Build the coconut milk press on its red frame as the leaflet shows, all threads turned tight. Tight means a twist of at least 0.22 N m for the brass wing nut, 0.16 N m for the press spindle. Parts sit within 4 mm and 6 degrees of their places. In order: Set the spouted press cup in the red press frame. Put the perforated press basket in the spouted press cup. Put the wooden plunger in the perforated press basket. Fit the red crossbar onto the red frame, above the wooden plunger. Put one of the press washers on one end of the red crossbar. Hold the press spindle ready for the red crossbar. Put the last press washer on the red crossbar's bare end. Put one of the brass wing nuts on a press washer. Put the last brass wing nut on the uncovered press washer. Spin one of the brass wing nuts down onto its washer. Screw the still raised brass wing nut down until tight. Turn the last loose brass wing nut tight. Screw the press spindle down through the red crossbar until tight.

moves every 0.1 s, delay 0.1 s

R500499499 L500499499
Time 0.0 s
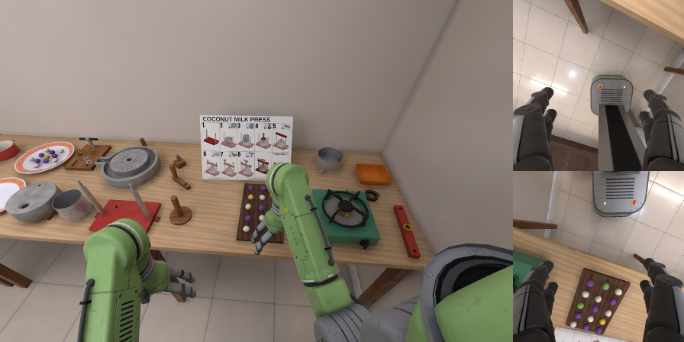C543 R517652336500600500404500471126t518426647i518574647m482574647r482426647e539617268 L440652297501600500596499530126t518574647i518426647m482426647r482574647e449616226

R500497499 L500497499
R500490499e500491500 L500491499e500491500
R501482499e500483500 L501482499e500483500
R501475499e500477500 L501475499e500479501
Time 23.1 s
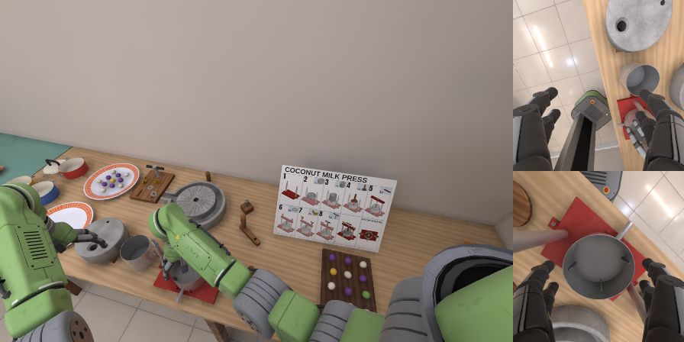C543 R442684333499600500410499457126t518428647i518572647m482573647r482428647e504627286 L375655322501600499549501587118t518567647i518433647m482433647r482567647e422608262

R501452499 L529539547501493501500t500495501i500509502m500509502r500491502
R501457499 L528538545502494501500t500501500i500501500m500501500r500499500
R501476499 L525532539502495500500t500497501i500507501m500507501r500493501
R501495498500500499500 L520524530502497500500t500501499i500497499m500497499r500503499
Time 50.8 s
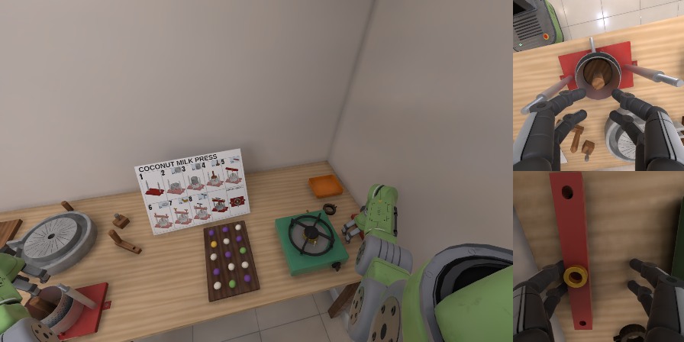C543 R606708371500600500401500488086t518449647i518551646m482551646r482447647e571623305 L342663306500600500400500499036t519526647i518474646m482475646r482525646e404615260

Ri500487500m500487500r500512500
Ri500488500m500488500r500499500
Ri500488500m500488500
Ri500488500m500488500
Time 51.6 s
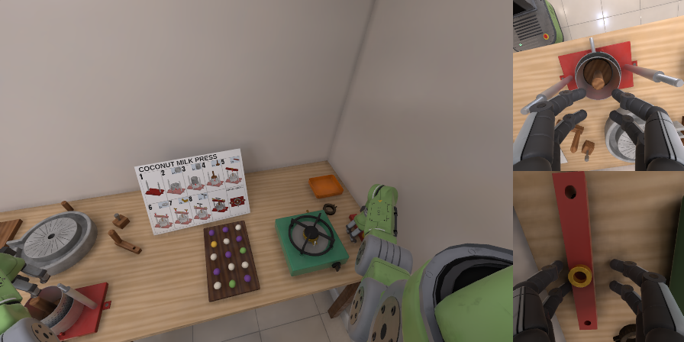C543 R606708371500600500401500488066t518441647i518523646m482523647r482450647e571623305 L342663306500600500400500499036t519526647i518474646m482475646r482525646e404615260

Rt500510500i500499500m500499500r500502500
Rt500512500i500499501m500499501r500505500
Rt500508500r500496500
Rt500512500
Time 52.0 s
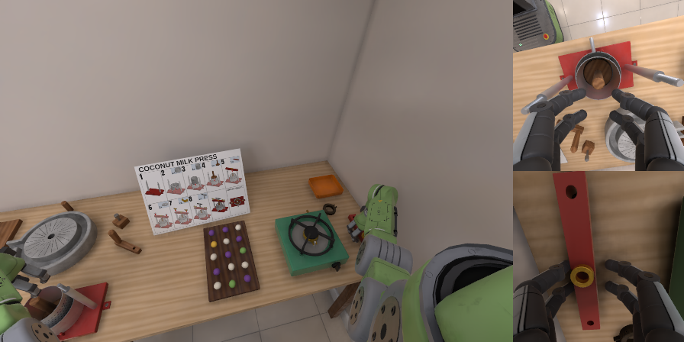C543 R606708371500600500401500488047t518455647i518517646m482517646r482456647e571623305 L342663306499600500400500499036t519526647i518474646m482475646r482525646e404615260

Rt500503499i500495498m500495498r500506499
Rt500513498i500480491m500480491r500525497
Rt500522494i500467481m500467481r500540489
Rt500527493i500467479m500467479r500540487
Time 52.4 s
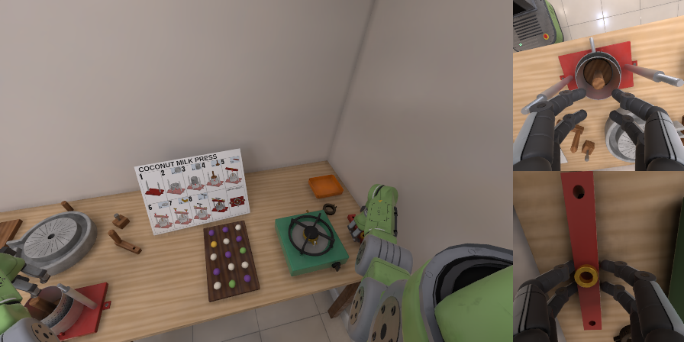C543 R606708371500600500401500488028t518464646i518508643m482509643r482465646e571623305 L342663306499600500400499499036t519526647i518474646m482475646r482525646e404615260

Ri500472482m500470481
Ri500473483m500471482
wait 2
R501487499 L501500481500497500500
R500474498500502500500 L502500460500493500500
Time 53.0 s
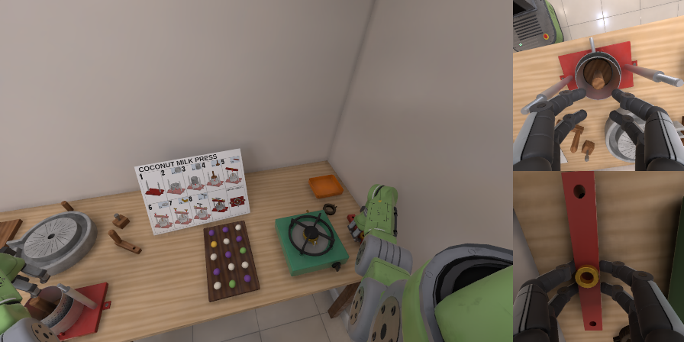C543 R606708371500600500401500488026t518465646i518506642m482507643r482466646e571623305 L342663306500600500400500499036t519526647i518474646m482475646r482525646e404615260

R497456497500508500500 L501501442500489500500
R492441493500514500500 L501501433500486499500
R487433491500521500500 L501502439500487499500
R482434489500526500500 L501502453499491499500
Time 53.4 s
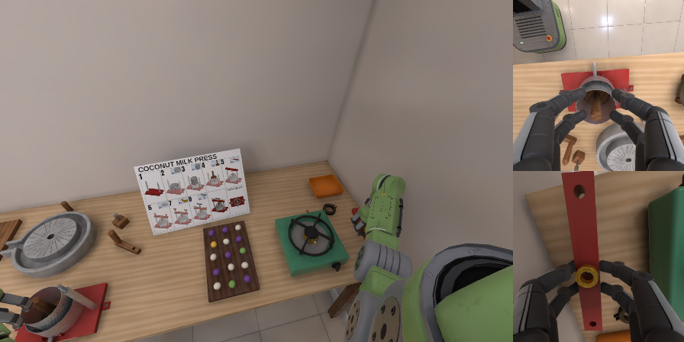C543 R604691369500600500400500500026t518465646i518506642m482507643r482466646e568623301 L343663284499600501401500484036t519526647i518474646m482475646r482525646e409620248

R480435489499529501500 L500502474
R481436490499530501500 L499501491
R482435490499529501500
R482437489499526501500
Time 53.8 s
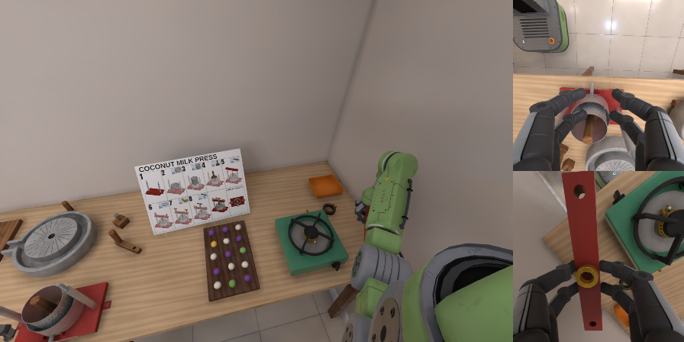C543 R597664365500600501408500540026t518465646i518506642m482507643r482466646e564618297 L344664272500600500403500476036t519526647i518474646m482475646r482525646e412622243

R484445489499520501500t500524493i500474484
R488456491499513501500
R493474494
R498490498499502500500
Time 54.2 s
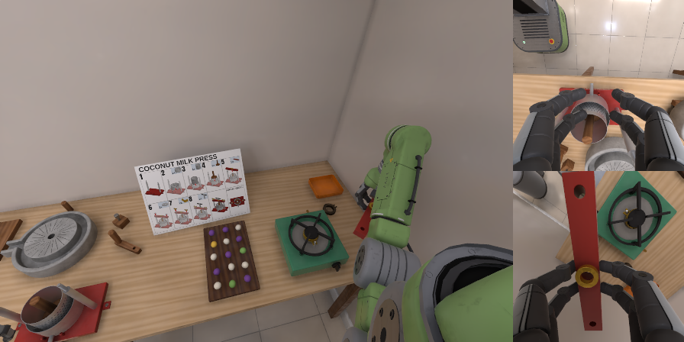C543 R590641361499600501425499566026t518465646i518507642m482507643r482466646e561606294 L344664272500600500403500476036t519526647i518474646m482475646r482525646e412621243

hold
L501499500
hold
hold
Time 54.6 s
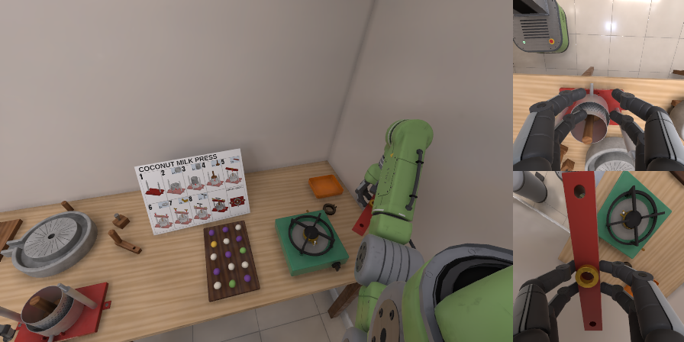C543 R589639361499600500426499567026t518465646i518507642m482507643r482466646e561604294 L344664272500600500403500476036t519526647i518474646m482475646r482525646e412621243

R500498497
R499498497 L499500497
hold
hold
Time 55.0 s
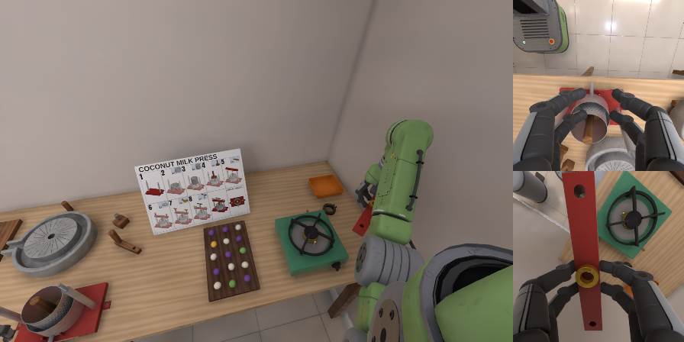C543 R589639360499600500426499567026t518465646i518507642m482507643r482466646e561604294 L344664271500600500403500476036t519526647i518474646m482475646r482525646e412621243

hold
hold
B500503499
B500506499
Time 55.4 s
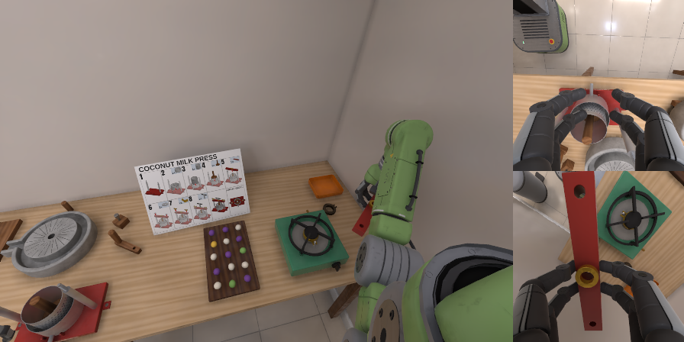C543 R589639360499600500426499567026t518465646i518507642m482507643r482466646e561604294 L344664271500600500403500476036t519526647i518474646m482475646r482525646e412621243

B500509498
B501512497
Ri500475485m500472483r500536487 B501516497
B501519496
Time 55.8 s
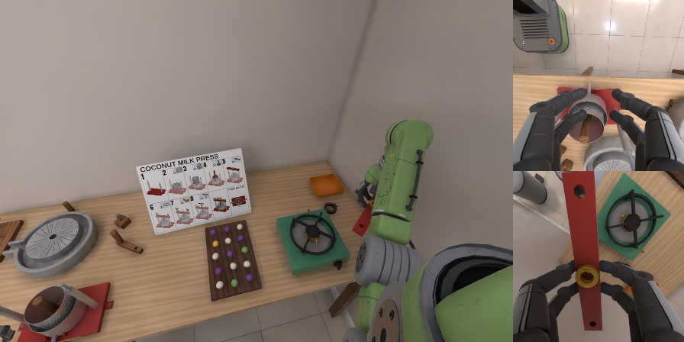C543 R589639360499600500426499567026t518465646i518507642m482507643r482466646e560604294 L343664271500600500403500476036t519526647i518474646m482475646r482525646e411621243

B501522495
B502525495
B502528495
B502530494
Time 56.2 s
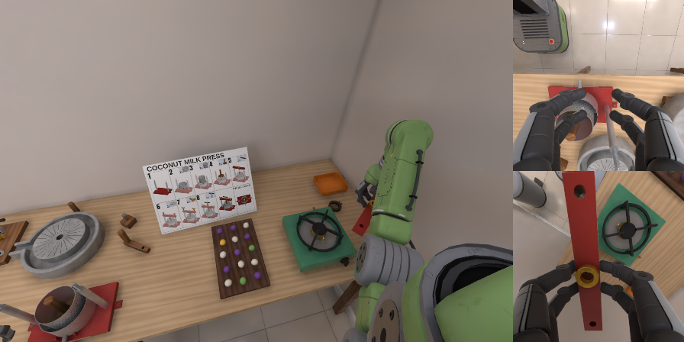C543 R589639360499600500426499567026t518465646i518507643m482508643r482466646e560604294 L343664271500600500403500476036t519526647i518474646m482475646r482525646e411621243

R499497498 B501533493
B502536492
B502539492
B503541491
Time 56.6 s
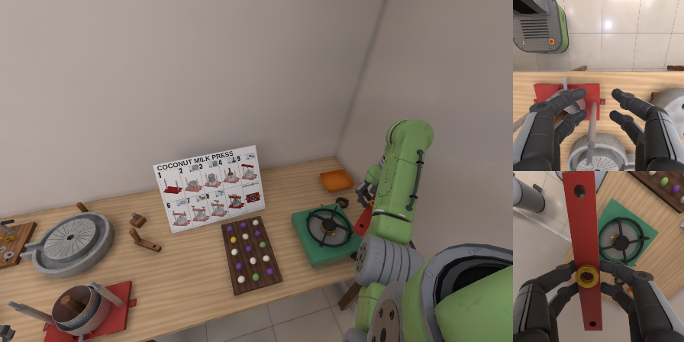C543 R589639360499600500426499567026t518465646i518507643m482508643r482466646e560604294 L343664271500600500403500476036t519526647i518474646m482475646r482525646e411621242

B502543491
B503546490
B503549490
B503551489
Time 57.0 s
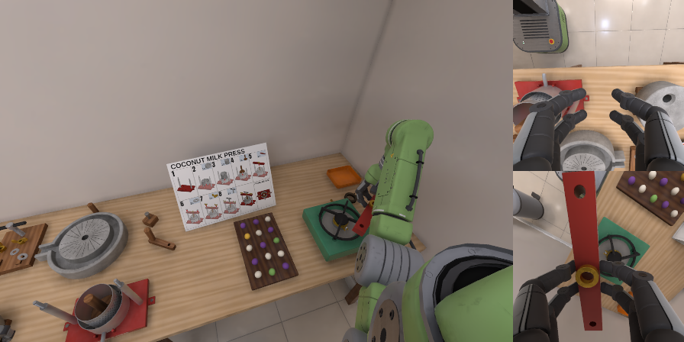C543 R589639360499600500426499567026t518465646i518507643m482508643r482466646e560604294 L343664271500600500403500476036t519526647i518474646m482475646r482525646e412621243

B503553489
B503554489
B503556488
B504558488
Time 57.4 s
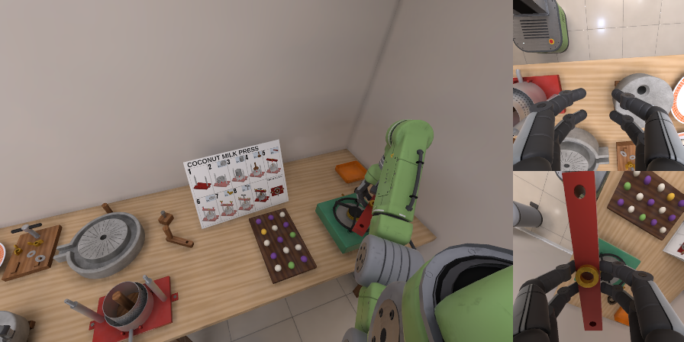C543 R589639360499600500426499567026t518465646i518507643m482508643r482466646e561604294 L343664271500600500403500476036t519526647i518474646m482475646r482525646e412621243

B504560487
B504562487
B504563487
B504564487
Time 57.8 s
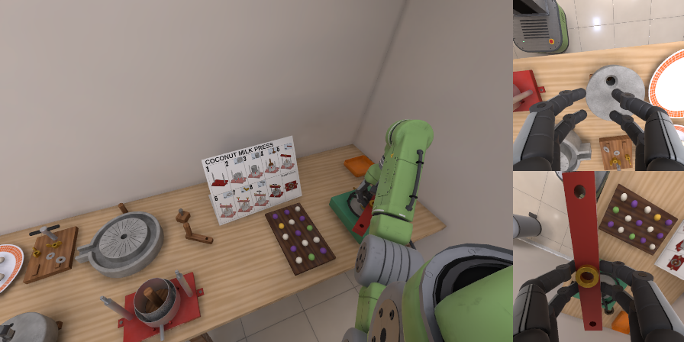C543 R589639360499600500426499567026t518465646i518507643m482508643r482466646e560604294 L343664271500600500403500476036t519526647i518474646m482475646r482525646e412621243

B504565486
Ri500475486 B504566486
B504567486
B504567486
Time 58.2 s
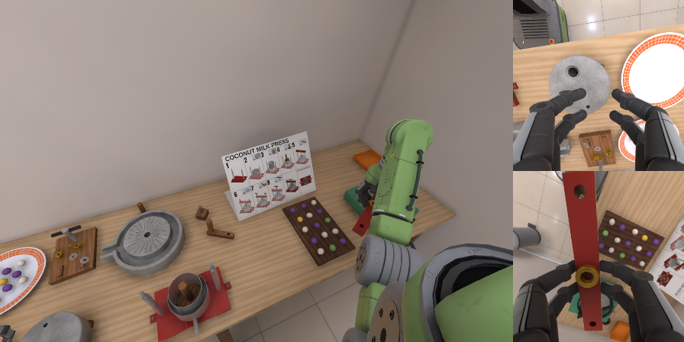C543 R589639360499600500426499567026t518465646i518507643m482508643r482466646e560604294 L343664271500600500403500476036t519526647i518474646m482475646r482525646e412621243

B505568486
B505569486
B504569485
B504569485
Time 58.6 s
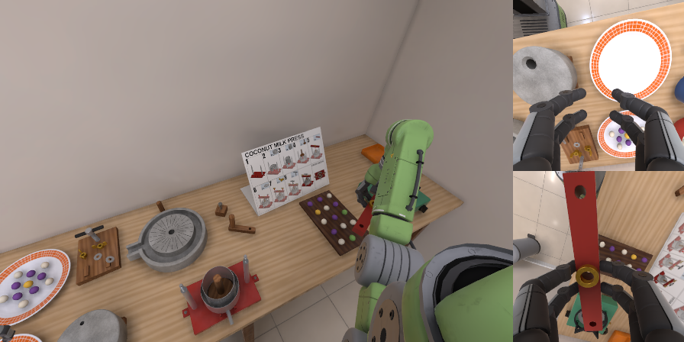C543 R589639360499600500426499567026t518465646i518507643m482508643r482466646e560604294 L343664272500600500403500476036t519526647i518474646m482475646r482525646e412621243

B504568486
B504568486
B504568486
B505568486
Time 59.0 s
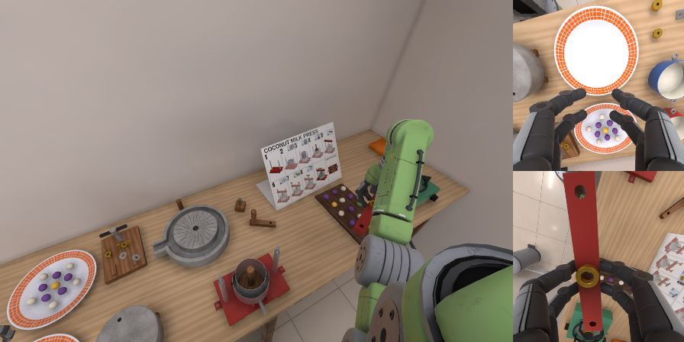C543 R589639360499600500426499567026t518465646i518507643m482508643r482466646e561604294 L344664271500600500403500476036t519526647i518474646m482475646r482525646e412621243

B505567486
B504566486
B504565486
B504564486
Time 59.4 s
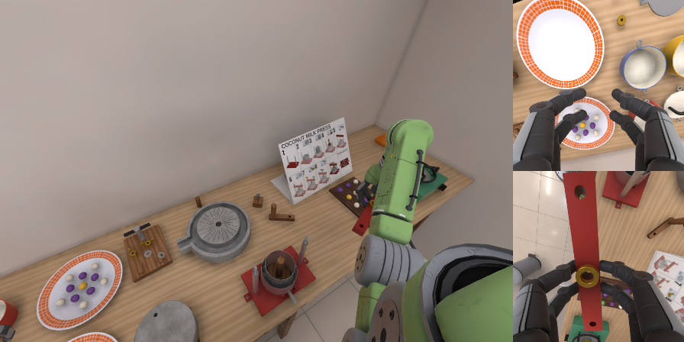C543 R589639360499600500426499567026t518465646i518507643m482508643r482466646e561604294 L344664271500600500403500476036t519526647i518474646m482475646r482525646e412621243

B504563487
B504562487
B504560487
B503558488
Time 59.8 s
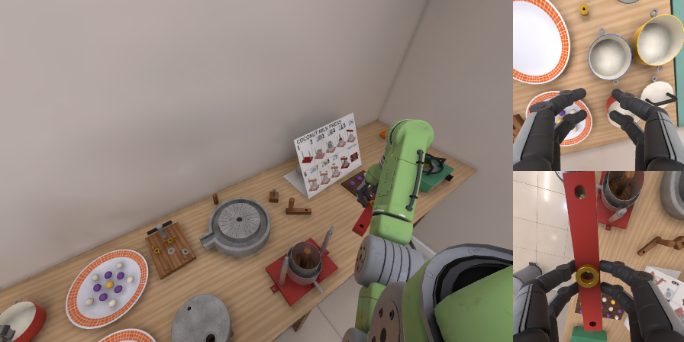C543 R589639360499600500426499567026t518465646i518507643m482508643r482466646e561604295 L344664272500600500403500476036t519526647i518474646m482475646r482525646e412621243

B503557489
B503555489
B504553488
B503551489
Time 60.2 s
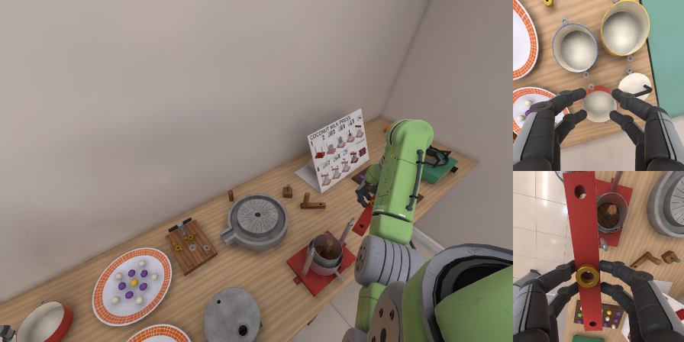C543 R589639360499600500426499567026t518465646i518507643m482508643r482466646e561604294 L344664271500600500403500476036t519526647i518474646m482475646r482525646e412621243

B503548490
B503546490
B503544491
B502542491
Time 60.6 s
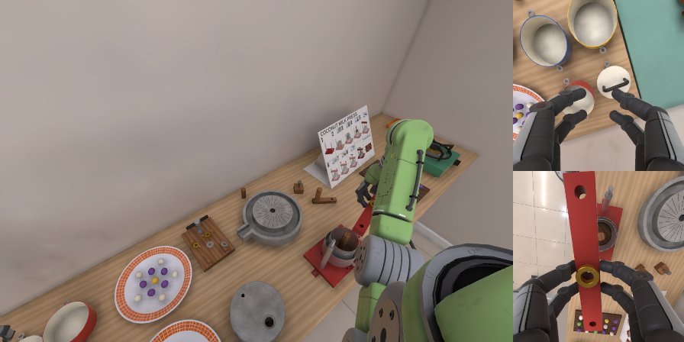C543 R589639360499600500426499567026t518465646i518507643m482508643r482466646e561604294 L344665272500600500403500476036t519526647i518474646m482475646r482525646e412621243

B502539492
B502536492
B502533493
B502530494
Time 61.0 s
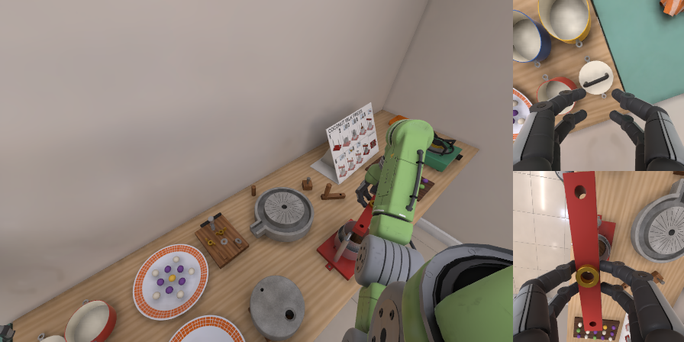C543 R589639360499600500426499567026t518465646i518507643m482508643r482466646e561604294 L344664271500600500403500476036t519526647i518474646m482475646r482525646e412621243

B501528495
B501525495
B501522495
B501519496
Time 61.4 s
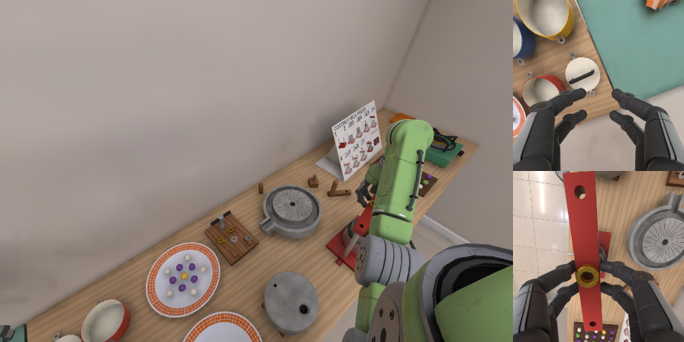C543 R589639360499600500426499567026t518465646i518507643m482508643r482466646e561604294 L344664271500600500403500476036t519526647i518474646m482475646r482525646e412621243

B501516497
B501512497
B501509498
B500506498
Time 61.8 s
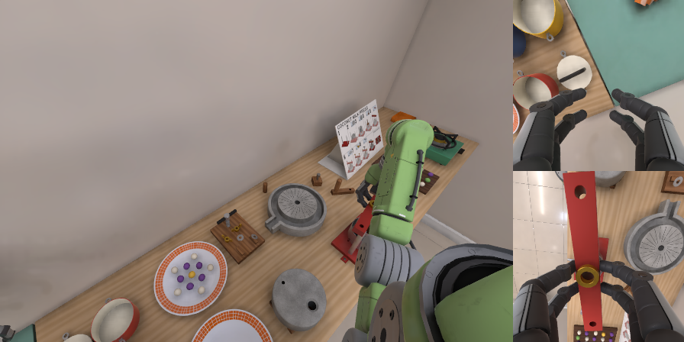C543 R589639360499600500426499567026t518465646i518507643m482508643r482466646e561604294 L344665272501600500403500476036t519526647i518474646m482475646r482525646e413621243

B500504499
hold
hold
hold
